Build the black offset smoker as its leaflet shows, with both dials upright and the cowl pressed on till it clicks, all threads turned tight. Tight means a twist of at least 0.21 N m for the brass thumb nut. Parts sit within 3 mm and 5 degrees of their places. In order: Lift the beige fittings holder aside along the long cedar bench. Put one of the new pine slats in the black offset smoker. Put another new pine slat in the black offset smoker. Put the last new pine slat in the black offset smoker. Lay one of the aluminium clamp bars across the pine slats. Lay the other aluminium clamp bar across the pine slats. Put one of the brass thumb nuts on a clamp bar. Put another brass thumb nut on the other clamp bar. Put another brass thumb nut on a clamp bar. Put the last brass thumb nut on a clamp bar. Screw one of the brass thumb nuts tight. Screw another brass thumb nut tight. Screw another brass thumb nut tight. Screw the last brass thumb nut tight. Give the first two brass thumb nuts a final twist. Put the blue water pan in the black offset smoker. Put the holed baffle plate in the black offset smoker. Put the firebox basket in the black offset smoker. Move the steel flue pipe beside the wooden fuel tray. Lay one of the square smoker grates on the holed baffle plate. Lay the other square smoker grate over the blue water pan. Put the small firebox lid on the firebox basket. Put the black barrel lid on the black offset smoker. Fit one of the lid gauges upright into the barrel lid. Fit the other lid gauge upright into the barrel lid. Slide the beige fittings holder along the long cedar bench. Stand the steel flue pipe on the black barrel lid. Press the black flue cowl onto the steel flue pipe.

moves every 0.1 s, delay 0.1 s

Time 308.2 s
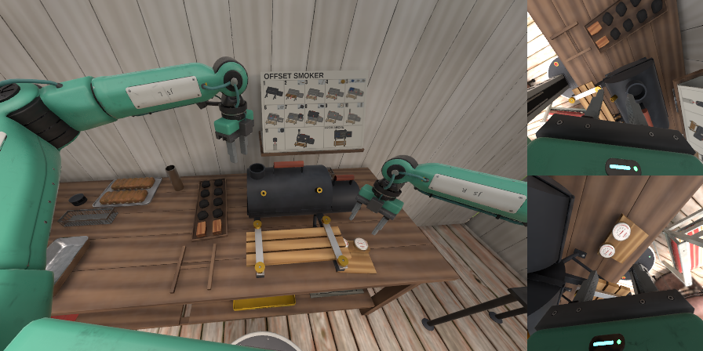C541 R582629333480596481568499427066e649558273 L477576360501600500553500585042e391531324 E506541

R491535504498501503500 L447486482500522501500e460502472
R494525503498501502500 L447485481499522500500
R496512501 L448485481499522500500
L448486482500522501500
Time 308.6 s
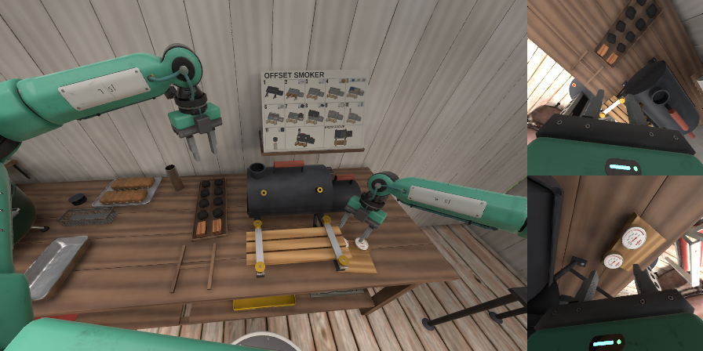C541 R578645335476594477568500427066e646564278 L455569352501600499578500563042e373532312 E506541

L449486482500521501500
R500499499 L452486483500520500500e472509469
L461489486499517500500e479505474
L471492490499513501500
